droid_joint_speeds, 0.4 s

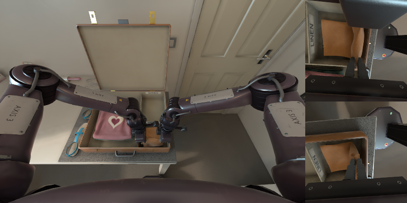R joints 85 24 -121 103 -52 -6 75, 377 -53 158, -6 13 -99, -100 -1 6, 5. L joints 89 21 -126 103 -47 -4 80, 377 48 158, -6 -14 -99, -100 -1 6, 7. Torso joints 901. Base. Head 0 52. Camera 132 0 825, 62 0 -79, 0 -100 0

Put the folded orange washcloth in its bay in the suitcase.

[-0.13, -0.13, -0.03, -0.37, 0.06, 0.18, -0.20, 0.94, -0.23, -0.02, 0.08, -0.33, -0.02, 0.09, -0.18, 0.94, 0.002, 0.000, 0.000, 0.000, 0.00, 0.00]
